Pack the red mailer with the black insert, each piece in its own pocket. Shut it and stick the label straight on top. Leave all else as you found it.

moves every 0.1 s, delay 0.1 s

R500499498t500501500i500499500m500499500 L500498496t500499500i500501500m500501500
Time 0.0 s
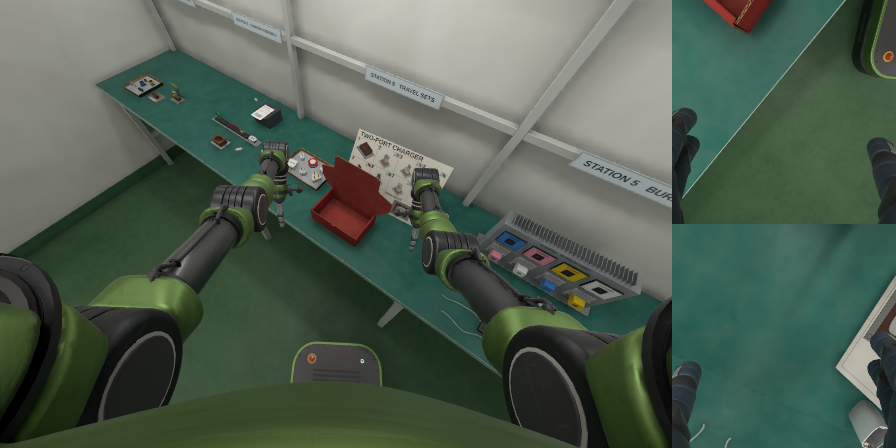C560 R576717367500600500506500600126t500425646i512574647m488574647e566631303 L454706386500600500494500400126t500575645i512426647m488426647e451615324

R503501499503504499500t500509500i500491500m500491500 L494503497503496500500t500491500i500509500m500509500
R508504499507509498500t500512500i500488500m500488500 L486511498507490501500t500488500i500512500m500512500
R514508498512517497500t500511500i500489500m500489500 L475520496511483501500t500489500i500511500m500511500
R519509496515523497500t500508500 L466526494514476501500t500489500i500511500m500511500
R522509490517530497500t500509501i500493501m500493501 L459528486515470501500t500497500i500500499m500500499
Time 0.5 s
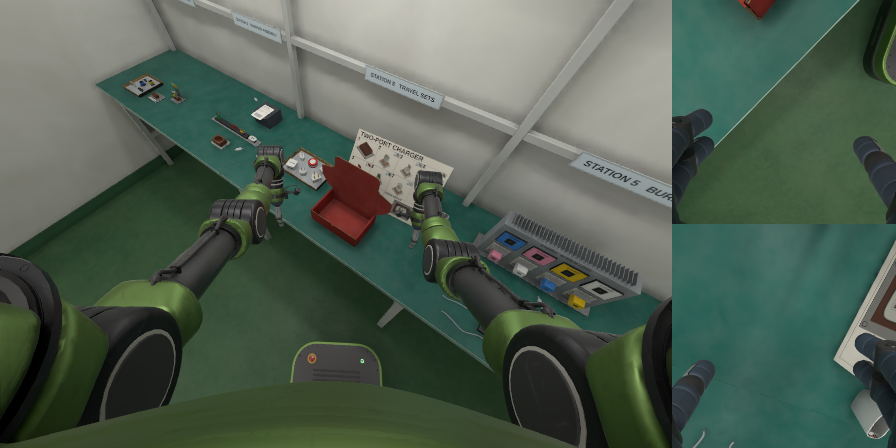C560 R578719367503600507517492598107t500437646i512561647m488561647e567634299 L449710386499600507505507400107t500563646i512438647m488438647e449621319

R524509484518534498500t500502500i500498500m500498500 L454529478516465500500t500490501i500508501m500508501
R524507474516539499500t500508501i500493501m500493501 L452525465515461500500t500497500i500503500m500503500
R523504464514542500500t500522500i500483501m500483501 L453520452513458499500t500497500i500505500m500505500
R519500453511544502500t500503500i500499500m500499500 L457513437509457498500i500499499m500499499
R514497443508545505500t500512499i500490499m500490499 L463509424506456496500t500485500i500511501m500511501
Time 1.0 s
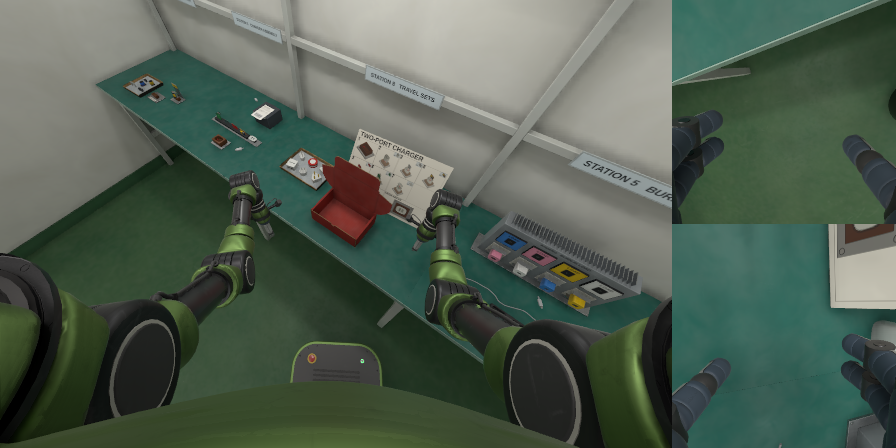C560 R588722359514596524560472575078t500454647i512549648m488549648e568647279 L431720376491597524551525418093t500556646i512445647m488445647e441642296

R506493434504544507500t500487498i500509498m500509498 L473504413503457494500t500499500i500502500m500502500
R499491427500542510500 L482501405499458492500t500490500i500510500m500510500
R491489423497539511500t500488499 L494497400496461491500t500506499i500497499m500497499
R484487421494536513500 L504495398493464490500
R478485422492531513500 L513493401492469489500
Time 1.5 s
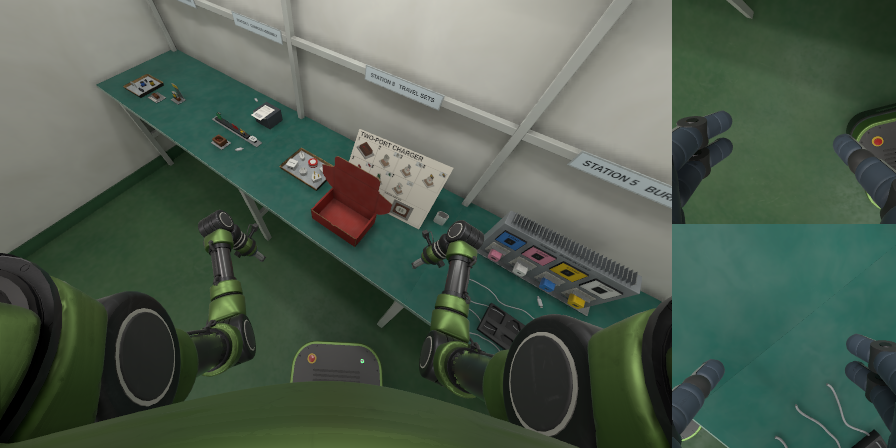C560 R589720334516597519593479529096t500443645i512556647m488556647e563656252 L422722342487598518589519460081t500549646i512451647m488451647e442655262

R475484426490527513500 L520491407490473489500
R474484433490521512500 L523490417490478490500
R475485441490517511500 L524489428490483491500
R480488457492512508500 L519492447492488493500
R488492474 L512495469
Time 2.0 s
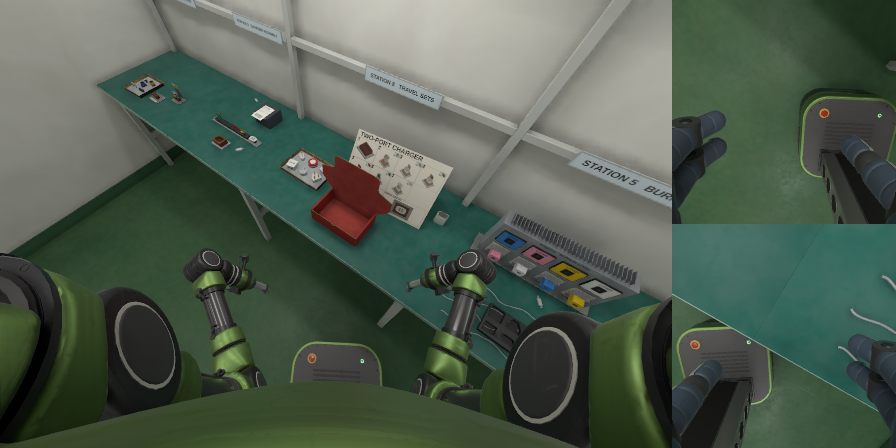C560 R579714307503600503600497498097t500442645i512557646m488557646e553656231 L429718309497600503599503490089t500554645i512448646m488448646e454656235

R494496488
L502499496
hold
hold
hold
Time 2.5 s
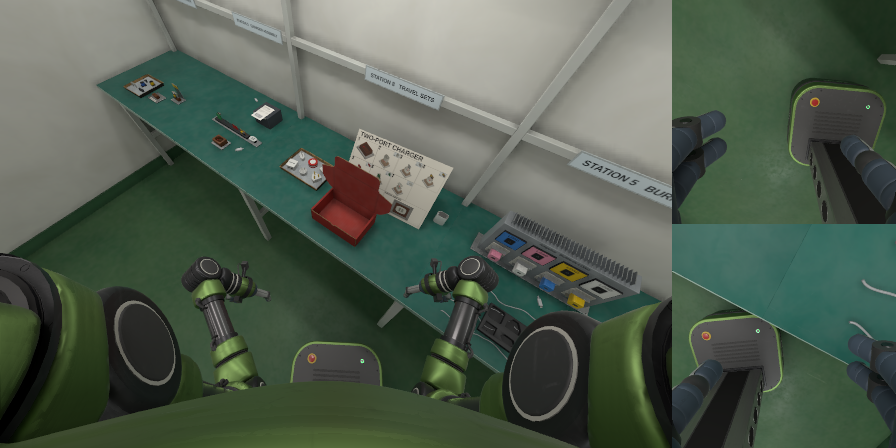C560 R577712302501600500600499494097t500442645i512557646m488557646e550655227 L432717303500600500600500494089t500554645i512448646m488448646e458655230

hold
hold
L499499498
R500500499
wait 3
R500499499 L500500499 B501499496
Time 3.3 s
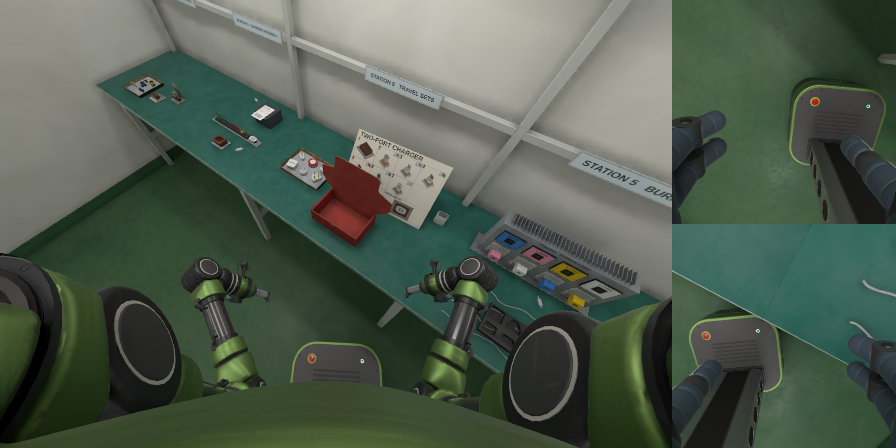C560 R577713302501600500600499494097t500442645i512557646m488557646e550655227 L431717303500600500600500494089t500554645i512448646m488448646e458655230

B504495486
B508489473
B512483459
R504501501500500501500 B516479448
B518475438
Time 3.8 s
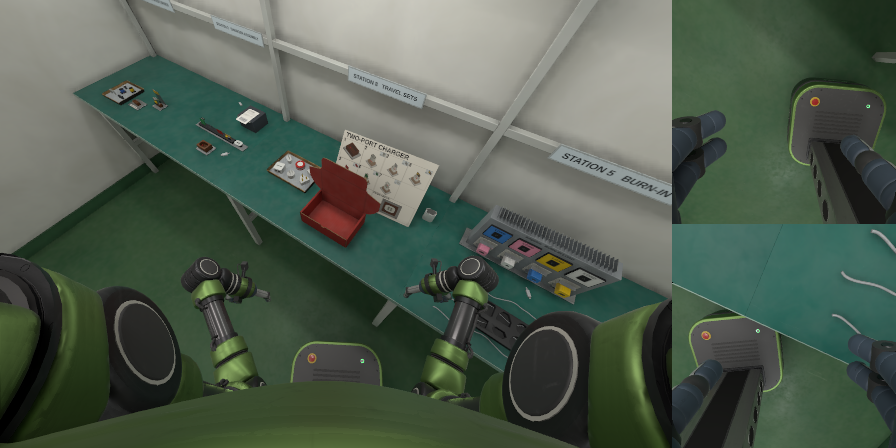C560 R577712303501600500600499494097t500442645i512557646m488557646e552655228 L432717303500600500600500494089t500554645i512448646m488448646e460655231

B520472431
B521470426
R500500498 B521470423
B521470424
B520471428
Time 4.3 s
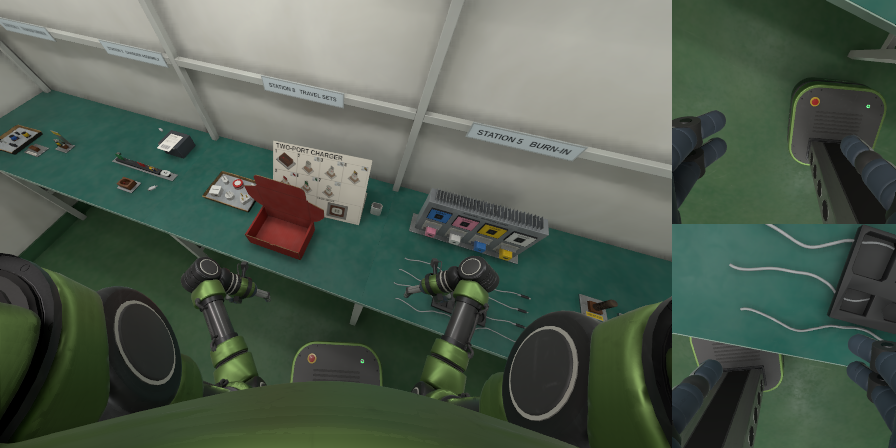C560 R577712302500600500600500494097t500442645i512557646m488557646e550655227 L431717302500600499600500494089t500554645i512448646m488448646e458655230

B519473434
B516477442
B513481452
B510486464
B507492478
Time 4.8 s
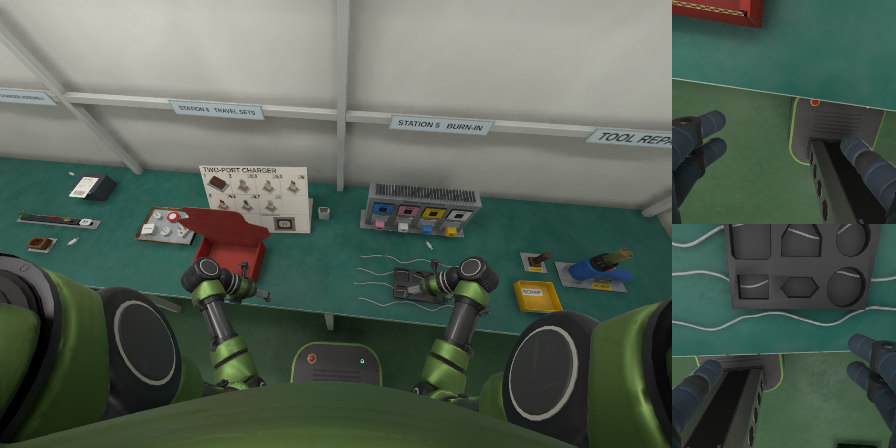C560 R576713301500600500600500494097t500442645i512557646m488557646e549655226 L431717302499600499600500494089t500554645i512448646m488448646e457655229

hold
hold
hold
hold
hold
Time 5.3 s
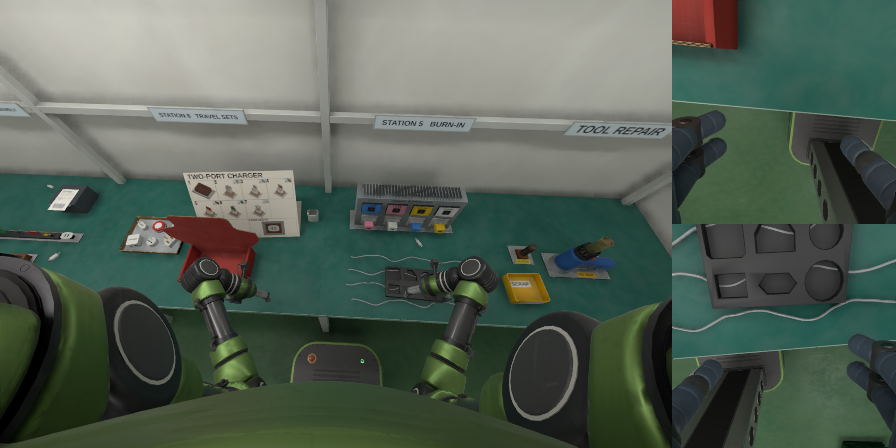C560 R577712302500600500600500494097t500442645i512557646m488557646e550655227 L431717303500600500600500494089t500554645i512448646m488448646e458655230

hold
R502505510500501500500
R502510520500502500500
R502521530500503500500
R502531534500504501500
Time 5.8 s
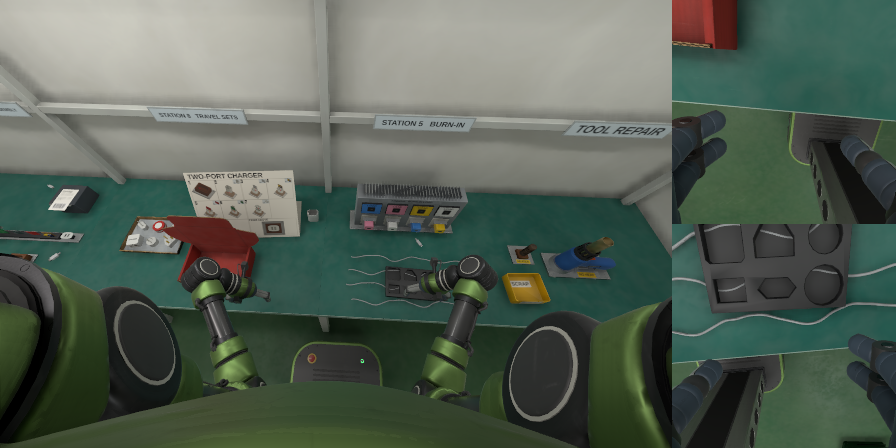C560 R577714305500600500600500493097t500442645i512557646m488557646e551656229 L431717303500600500600500494089t500554645i512448646m488448646e458655230

R502541531
R502546525
R502544517
R501537511
R500524505
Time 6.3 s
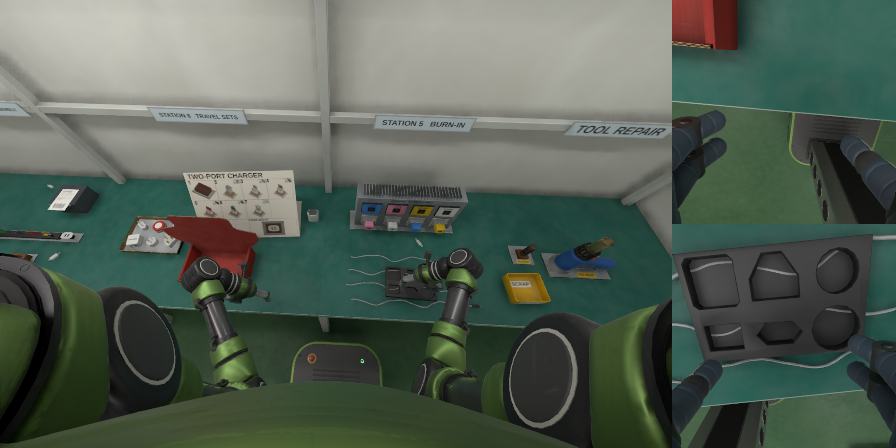C560 R578729316499600499599501490097t500442645i512557646m488557646e557657239 L431717303500600500600500494089t500554645i512448646m488448646e458655230

R500512502
hold
hold
hold
hold
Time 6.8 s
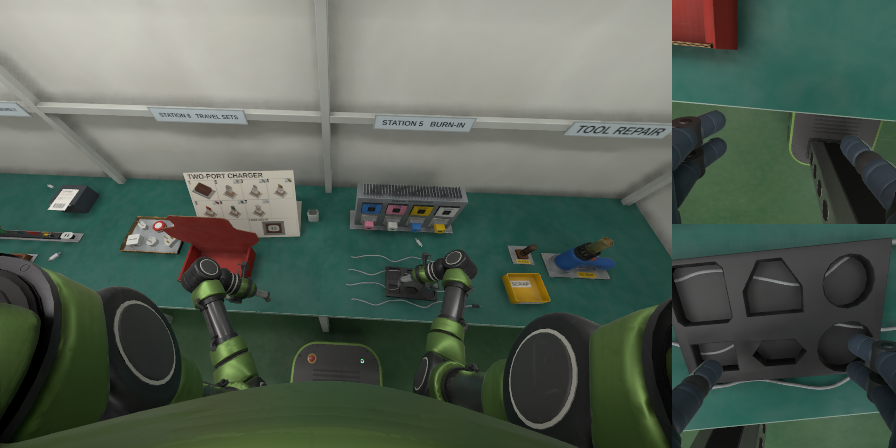C560 R578735317499600500599501490097t500442645i512557646m488557646e558657241 L431717303500600500600500494089t500554645i512448646m488448646e458655230

R498506497501500499500
R495512495
R495517494
R496519495
R498519497
R499518498
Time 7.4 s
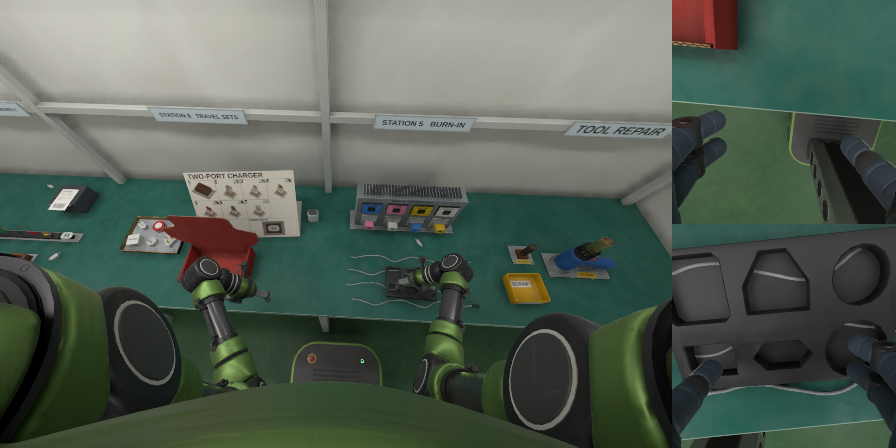C560 R577739316500600500599500490097t500442645i512557646m488557646e558657241 L431717303500600500600500494089t500554645i512448646m488448646e458655230

R499513499
R500507499
hold
hold
hold
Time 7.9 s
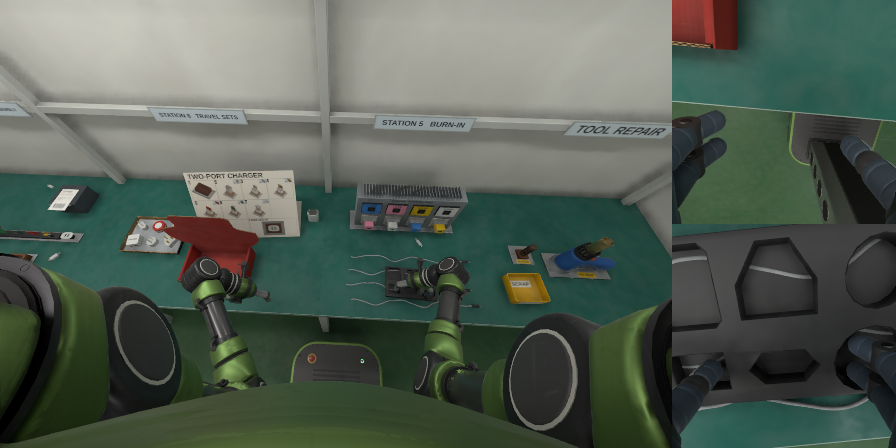C560 R576744316500600500599500490097t500442645i512557646m488557646e559657242 L431717303500600500600500494089t500554645i512448646m488448646e458655230

Rt500508500i500491500m500491500
Rt500512500i500487500m500487500
Rt500504500i500499500m500499500
Rt500504500i500497500m500497500
Rt500511500i500492500m500493500
Rt500517499i500485500m500487500
R500493499
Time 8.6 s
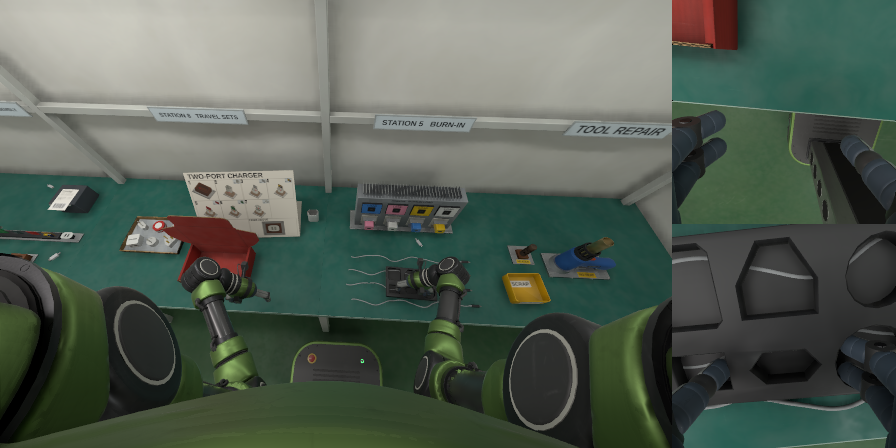C560 R577744316500600501599500490083t500450645i512551646m488550646e559657242 L431717303500600500600500494089t500554645i512448646m488448646e458655230

R500482499t500518499i500483500m500484500
R496470497t500518499
R488461493500499500500
R477455488
R465452482500498500500
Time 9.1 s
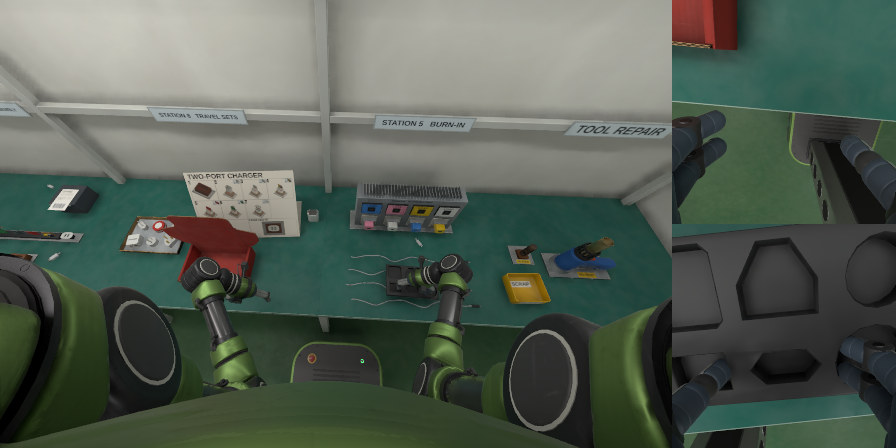C560 R575736315500600501599500490081t500451645i512550647m488549646e557657239 L431717303500600500600500494089t500554645i512448646m488448646e458655230

R456452478500498500500
R452453475500497500500
R456458477
R465466481500498501500
R476477487
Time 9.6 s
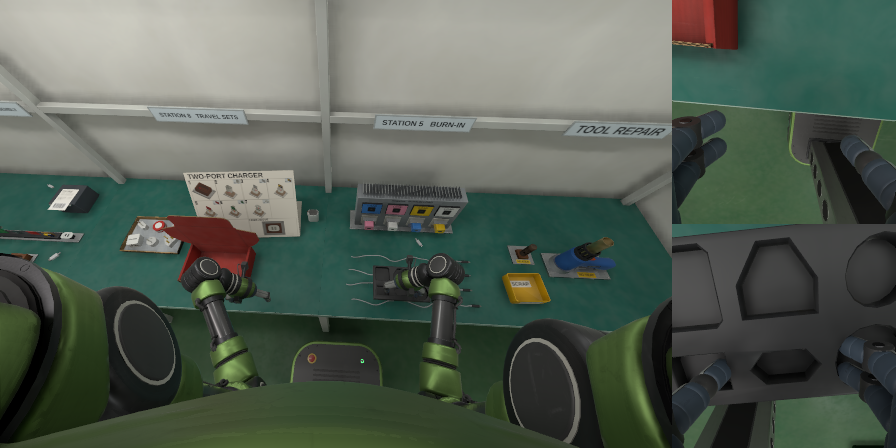C560 R559718308501600501600499493081t500451645i512550647m488549646e553655224 L431717303500600500600500494089t500554645i512448646m488448646e458655230

R487487492
hold
R498498498
hold
hold
hold
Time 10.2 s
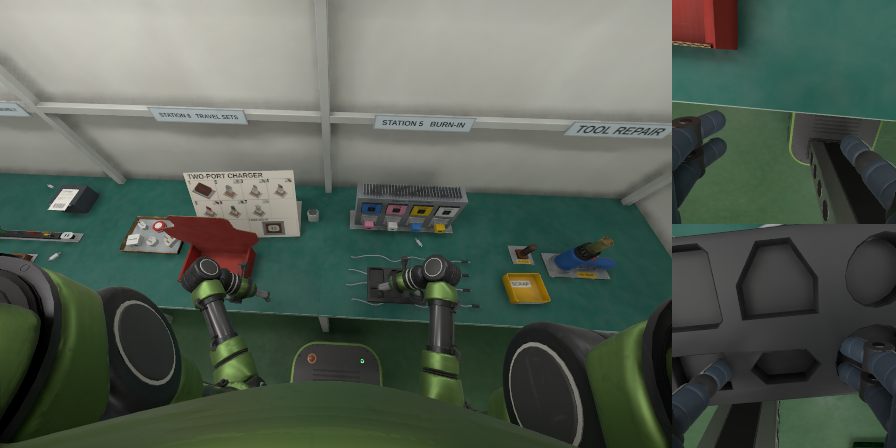C560 R554713305500600500600500494081t500451645i512550647m488549646e554654219 L431717303500600500600500494089t500554645i512448646m488448646e458655230

B500501500
B500505500
B500514500
B500524500
B500534501
B500542501
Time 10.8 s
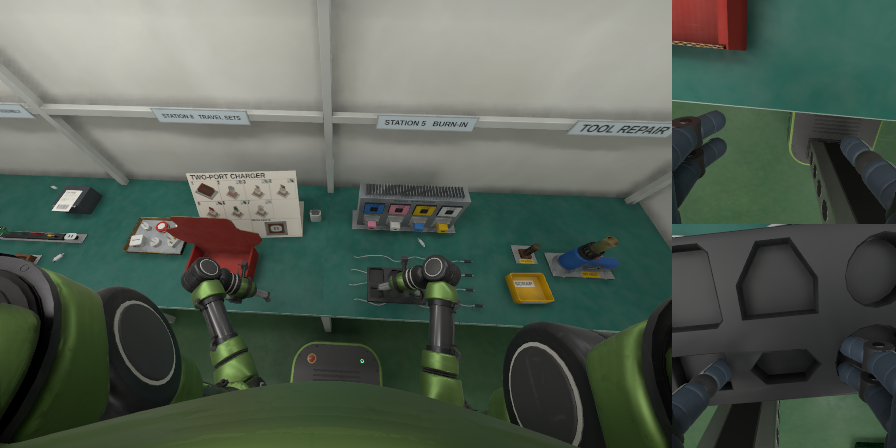C560 R552714305499600500600501494081t500451645i512550647m488549646e551654220 L430717303499600500600501494089t500554645i512448646m488448646e455655230

B500550501
B500555501
B500560501
B500563501
B500565501
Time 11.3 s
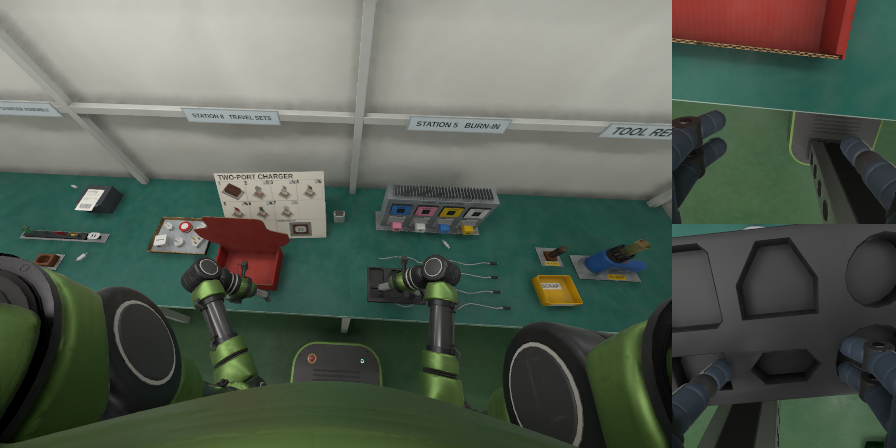C560 R554713305500600500600500494081t500451645i512550647m488549646e553654219 L431717303500600500600500494089t500554645i512448646m488448646e458655230

B499565501
B499564501
B500561501
B500557501
B500551501
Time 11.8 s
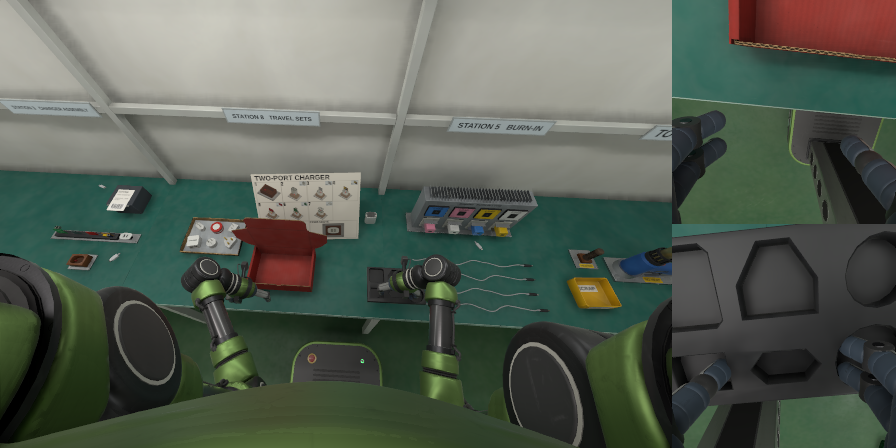C560 R554713305500600500600500494081t500451645i512550647m488549646e554654219 L432717303500600500600500494089t500554645i512448646m488448646e459655230

B500543501
B500535501
B500526500
B500516500
B501507500
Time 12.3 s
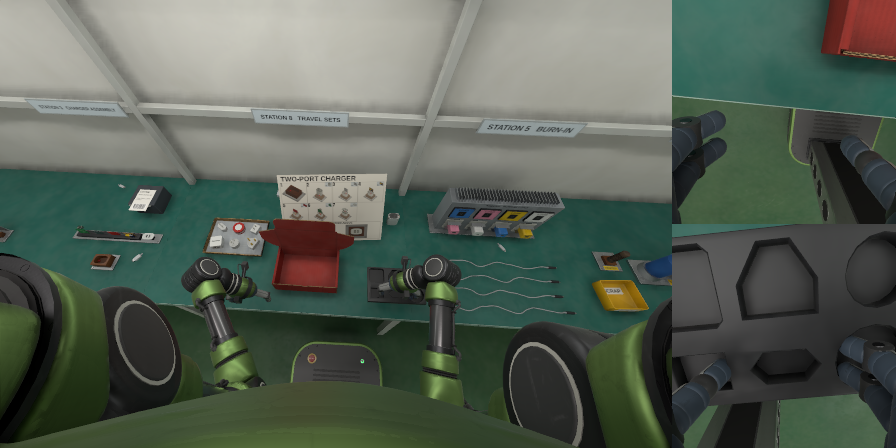C560 R555713305500600500600500494081t500451645i512550647m488549646e555654219 L432717303500600500600500494089t500554645i512448646m488448646e459655230

B503509500
B508520500
B513535499
B518547499
B520554500
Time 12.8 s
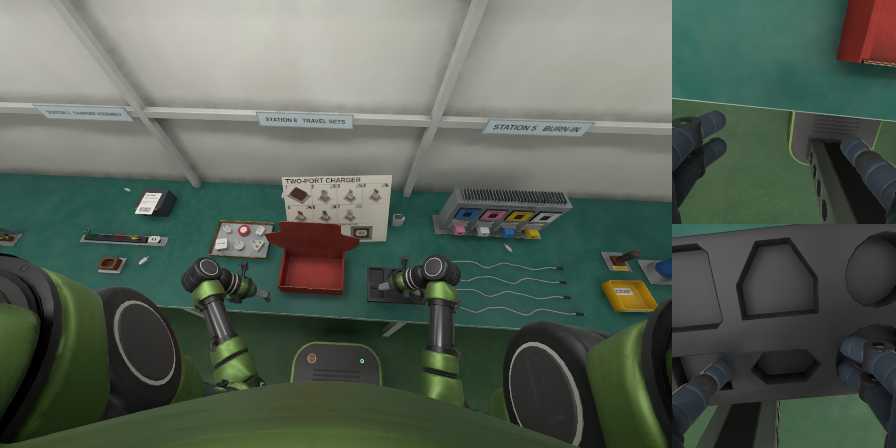C560 R551714306499600501600501494081t500451645i512550647m488549646e549654221 L429716303499600500600501494089t500554645i512448646m488448646e453655232

B520555500
B519550499
B516540499
B511527500
B504512500
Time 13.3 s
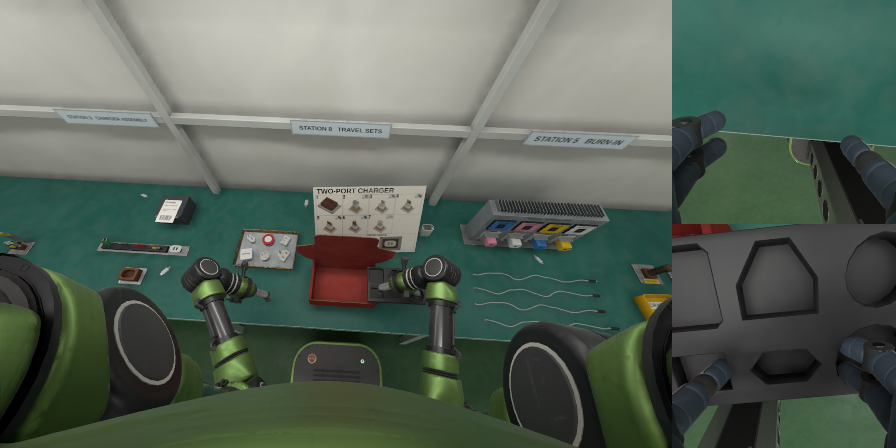C560 R556713304501600500600499494081t500451645i512550647m488549647e557654218 L433718302501600499600499494089t500554645i512448646m488448646e461655229

hold
hold
hold
hold
hold
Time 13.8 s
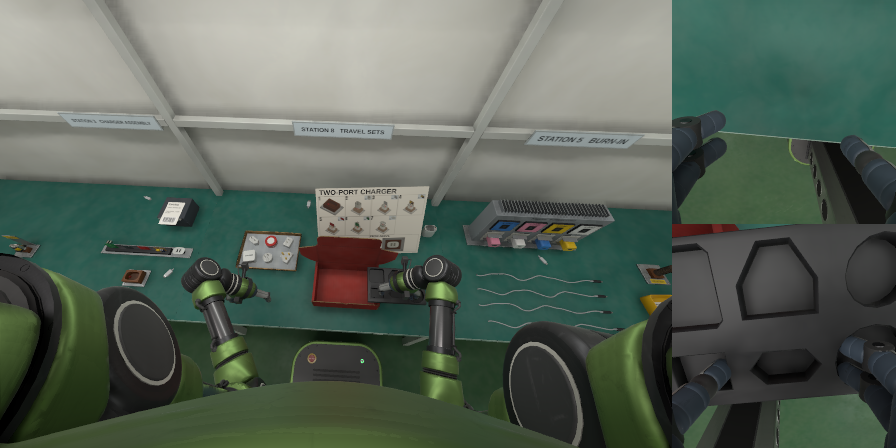C560 R553714305500600501600500494081t500451645i512550647m488549646e552654220 L431717303500600500600500494089t500554645i512448646m488448646e457655231

hold
hold
hold
hold
R501500499
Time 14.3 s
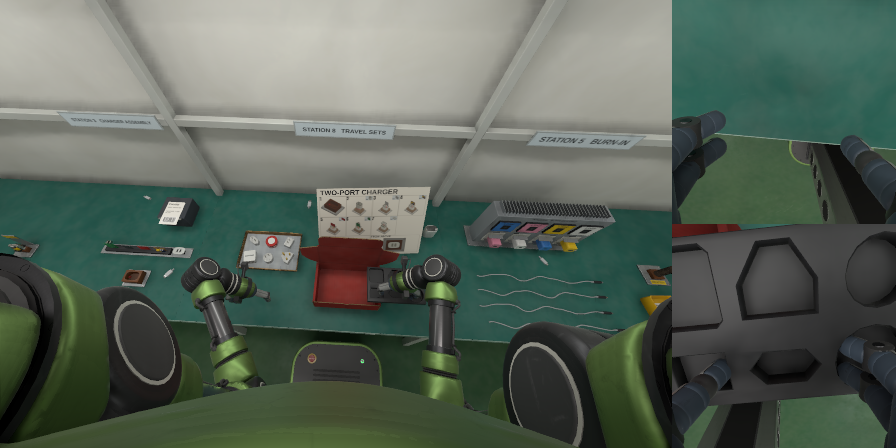C560 R554713305500600500600500494081t500451645i512550647m488549647e554654219 L432717303500600500600500494089t500554645i512448646m488448646e458655230

Re500496500 L500500499e500496500
Re500491500 Le500491501
Re500486501 Le499487501
R500499499e500486501 Le499486501
Re500489500
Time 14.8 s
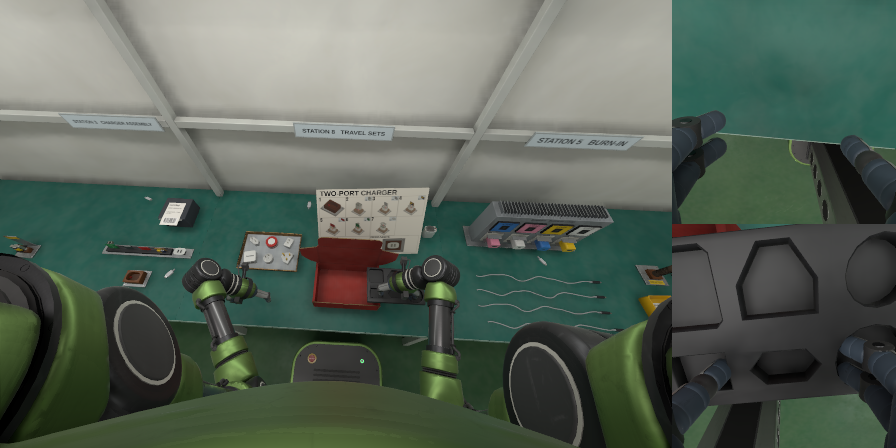C560 R554716305500600500600500494081t500451645i512550647m488549646e554654219 L431719303500600500600500494089t500554645i512448646m488448646e458655230

hold
hold
hold
R498499499 L500499501501501500500t500499500i500501500m500501500
R490499500 L500500505505505502500t500491500i500510500m500510500
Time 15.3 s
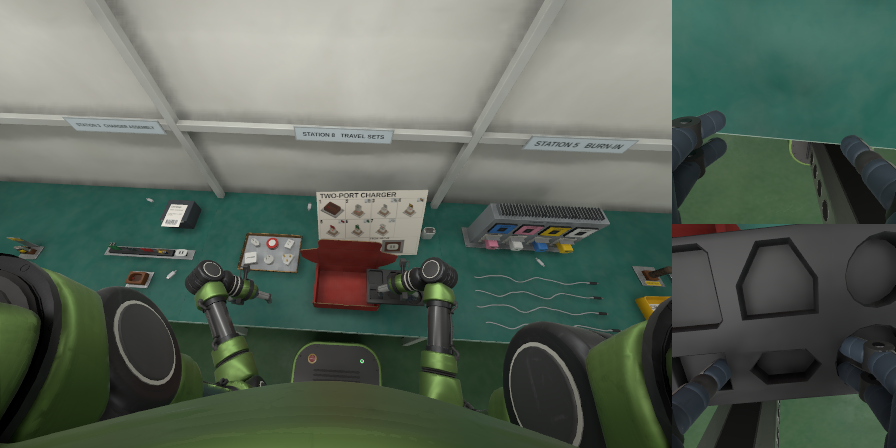C560 R554718305500600500600500494081t500451645i512550647m488549647e554654220 L431722303500600500600500494089t500554645i512448646m488448646e458655231

R480499502 L500502510510512505500t500488500i500512500m500512500
R464499504 L499504517512525508500t500488500i500512500m500512500
R450499505 L498505524512538510500t500488500i500512500m500512500
R439499507 L498506531511548512500t500488500i500512500m500512500
R432499507501500500500 L498507535509553513500t500496500i500503500m500503500
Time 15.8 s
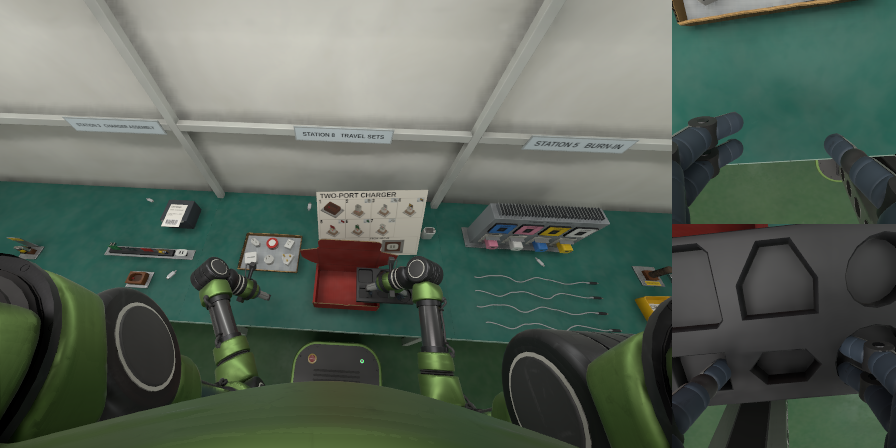C560 R542718307501600500600499494081t500451645i512550647m488549647e557654220 L431723309493599513594511467059t500538646i512463646m488463646e456655231

R429500508 L498508537508558514500t500485497i500511498m500511498
R430502507 L498508538506562515500t500498500i500501500m500501500
R442512506 L498508537503565514500t500486496i500511498m500511498
R456523503500501501500 L498507538499566514500t500502501i500501501m500501501
R474534502 L498507538495564514500t500493499i500506500m500506500
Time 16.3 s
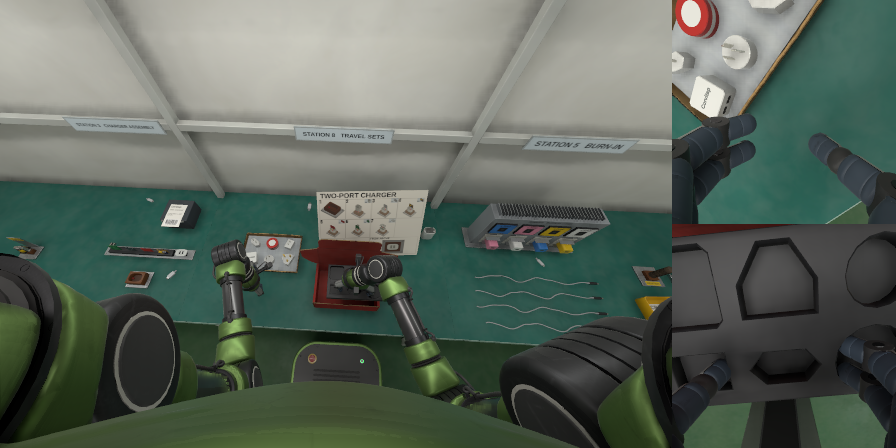C560 R517720310501600501600499494081t500451645i512550647m488549647e563656226 L430727324492595529538530412036t500525644i512473645m488473645e450656239

R487541500 L498507539492561515500t500506502i500497501m500497501
R495545499 L498507539491559514500
R499547499 L498507538490558513500
R500544499 L498506533489555510500
R501540499 L498507528489550508500
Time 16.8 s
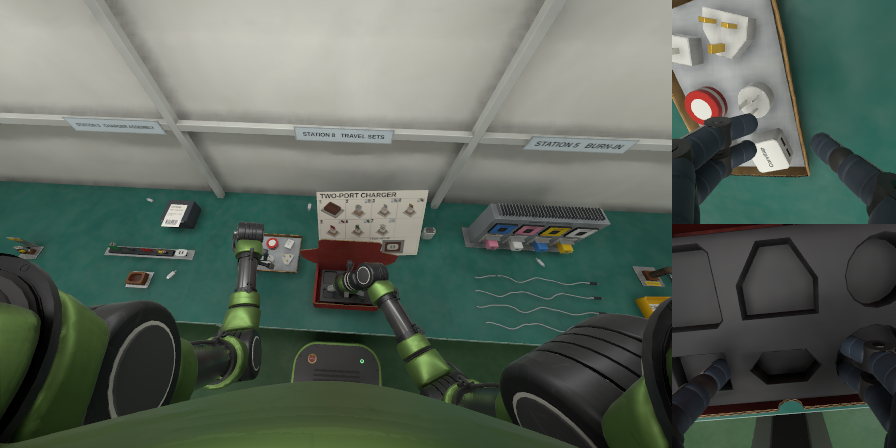C560 R512737310501600500600499493081t500451645i512550647m488549647e562656232 L429730339497597523456520412041t500530645i512471646m488471646e447656256

R501532498 L498512521491536505500
R501524499 L499517515493521502500
R500515499 L500515508
hold
L500503501500501500500
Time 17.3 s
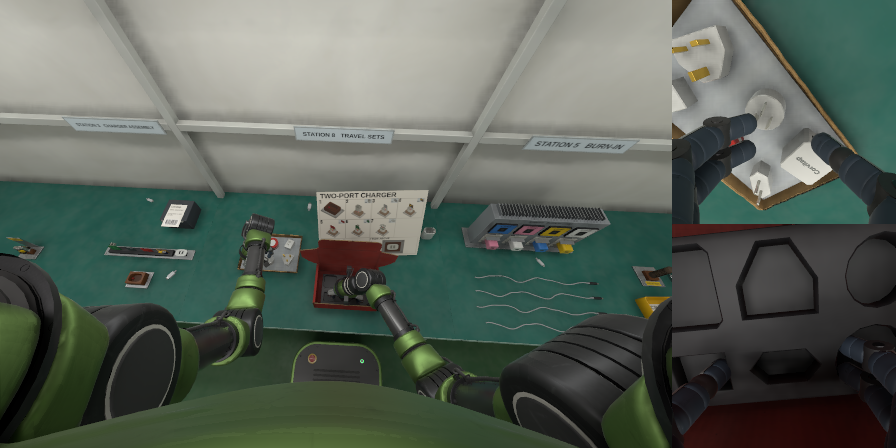C560 R512748310501600500600499493081t500451645i512550647m488549647e560657235 L428736346499599513425508434042t500530645i512471646m488471646e447654267

hold
hold
hold
Lt500482500i500480500m500480500
Lt500482501i500477500m500477500
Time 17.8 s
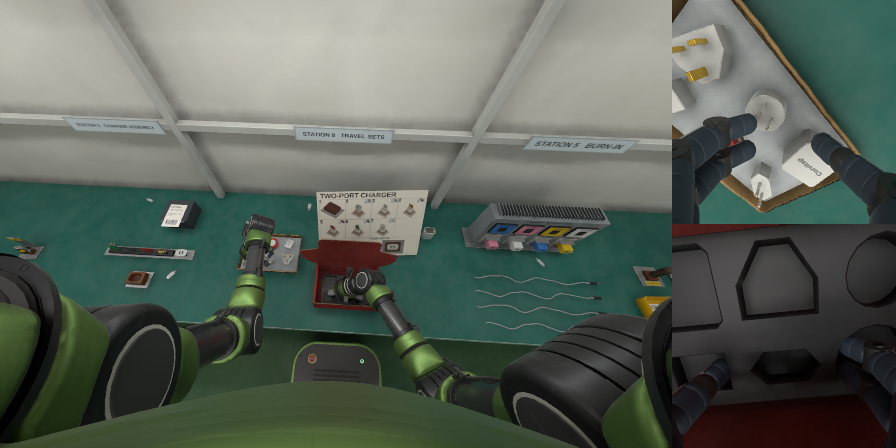C560 R512748310501600501600499493081t500451645i512550647m488549647e560657236 L428736347499599513425508435042t500530645i512471646m488471646e447654268

Lt500482500
hold
Li500496500m500496500
hold
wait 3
Rt500509500i500492500m500492500 L501508499
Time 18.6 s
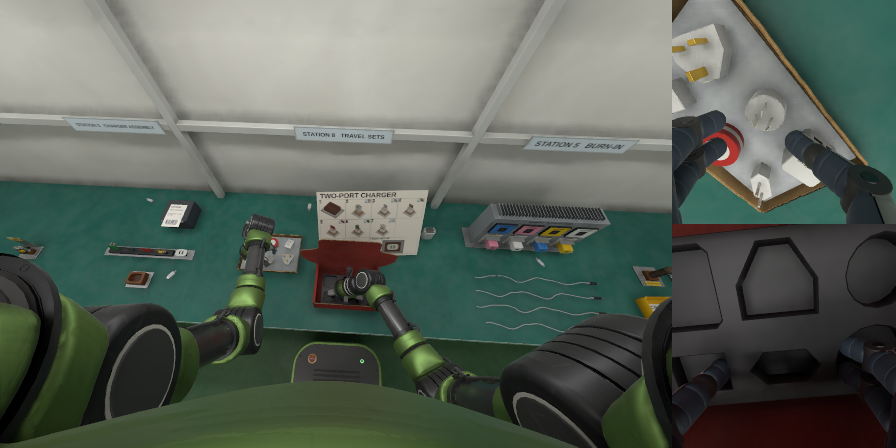C560 R512748310501600501600499493081t500451645i512550647m488549647e560657236 L428736347499599513425508435045t500510646i512448647m488448647e447654268

Rt500501500i500500501m500500501 L501515498
Rt500498500i500502500m500502500 L501521498
Rt500498500i500503500m500503500 L501522498
Rt500496500i500503500m500503500 L501521499
Rt500495500i500504500m500504500 L501519499
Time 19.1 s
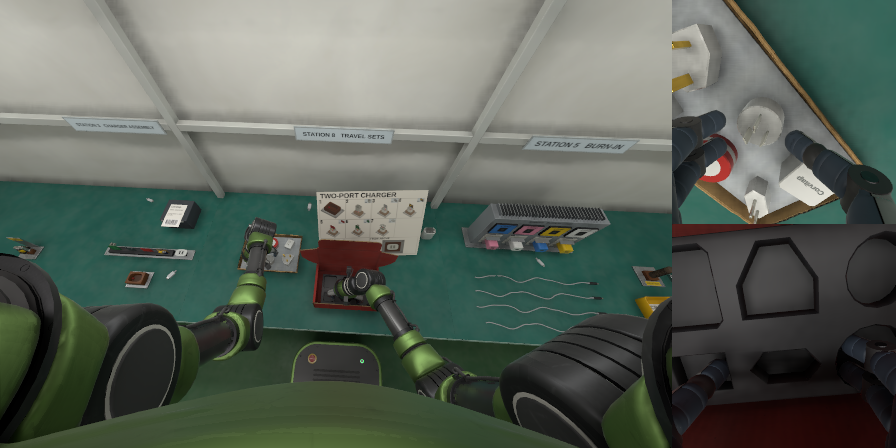C560 R512748310501600501600499493086t500448645i512552647m488551647e560657236 L429743346499599513425508435045t500509646i512448647m488448647e447654270

Rm500503500 L500513499
Rt500498500i500501500 L500507499
hold
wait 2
Lt500494497i500508500m500508500
hold
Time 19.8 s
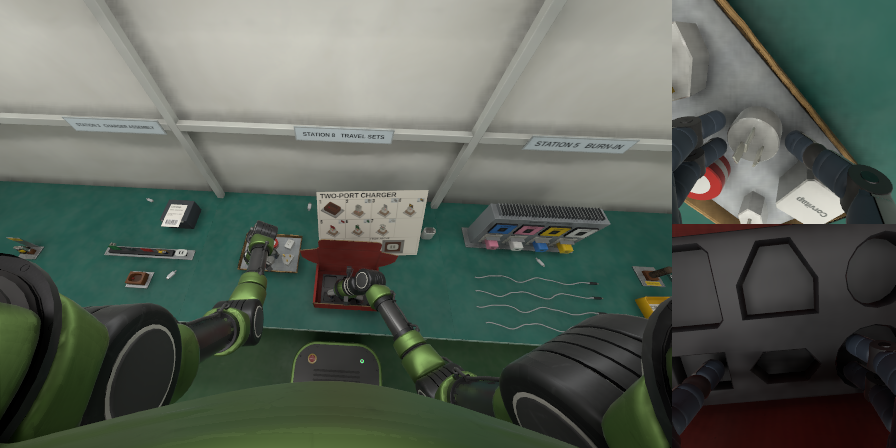C560 R512748310501600501600499493093t500444645i512555647m488555647e560657236 L429747346499599513425508435045t500509646i512448647m488448647e447653272

Li500508500m500508500
Lt500497499i500506500m500506500
Lt500496499i500508500m500508500
Lt500494498i500508500m500508500
Lt500492497i500508500m500508500
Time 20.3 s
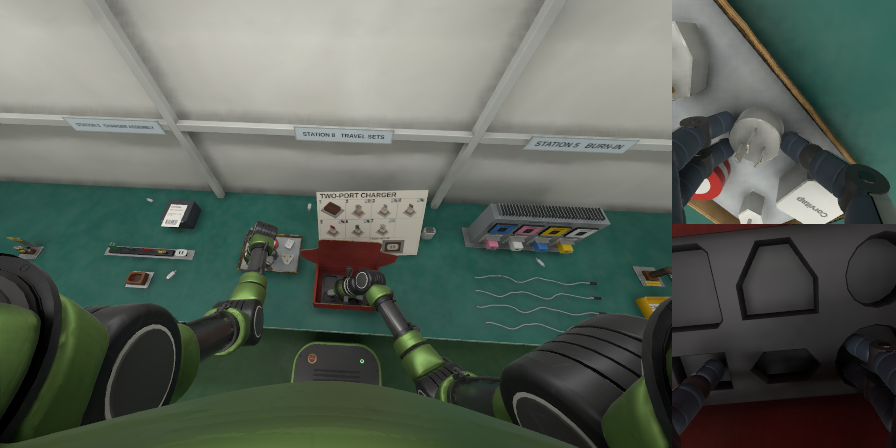C560 R512748310501600501600499493093t500444645i512555647m488555647e560657236 L429747346499599513425508435033t500505644i512455647m488455647e447653272

Lt500490496i500508500m500508500
Lt500490495
hold
hold
R501488499 L500488499
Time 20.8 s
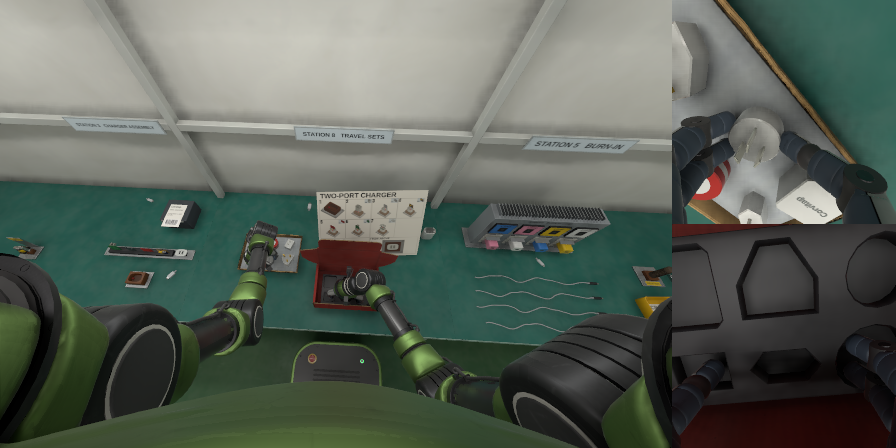C560 R512748310501600501600499493093t500444645i512555647m488555647e560657236 L429747346499599513425508435032t500504644i512455647m488455647e447653272

R501475499502500500500 L501476498500501500500
R500458499505500500500 L507461495500504500500
R501446498507499501500 L515454490500510500500
R506437497509495501500 L530456481500521500500
R513436496510488500500 L544463472499532501500
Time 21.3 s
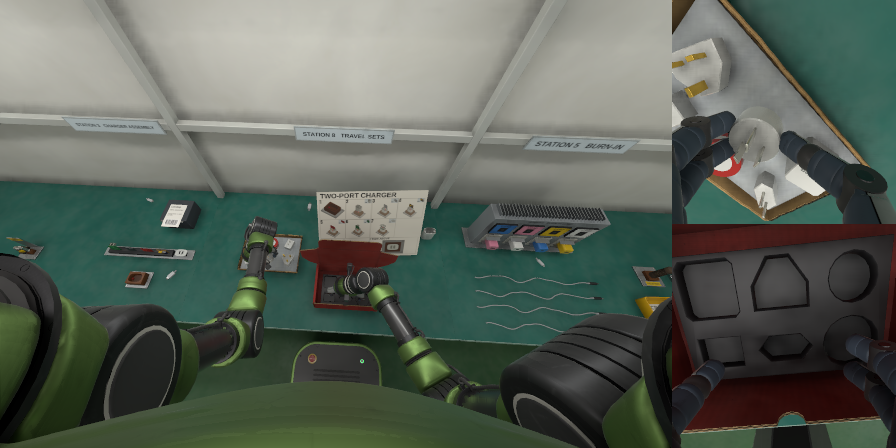C560 R512736310500600506600500493093t500444645i512555647m488555647e562656230 L431736345500599513421508439032t500504644i512455647m488455647e447655266

R522449495511473498500 L555470466499541501500
R530464495511459495500 L561475465499545501500
R536478495511448492500 L564479467499546500500
R539485495511443490500 L565483472499545500500
R541489494511441488500 L568489480500542499500
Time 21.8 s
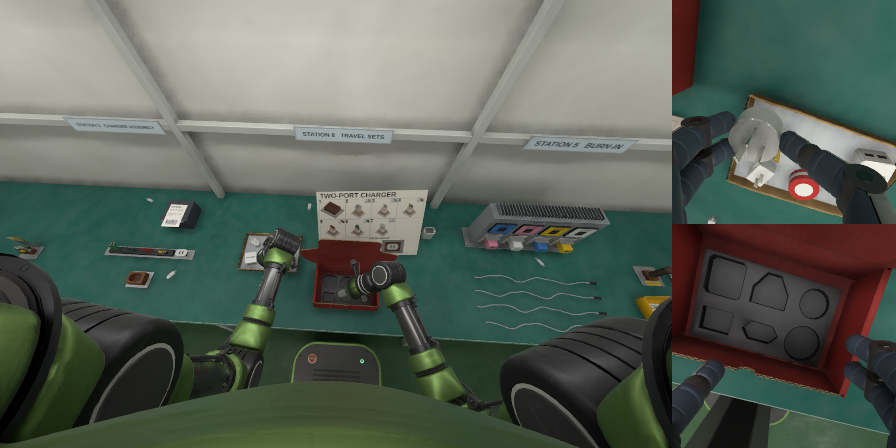C560 R522719309499598520593493537093t500444645i512555647m488555647e564655222 L453725333506599510401507489032t500504643i512455647m488455647e448657248

R542491493511441486500 L571494487501538498500
R543491492512442484500 L574498492501529498500
R544491492512443482500 L576500494501518499500
R544491493512443480500 L577501496500509499500
R543492494511444479500 L575500497
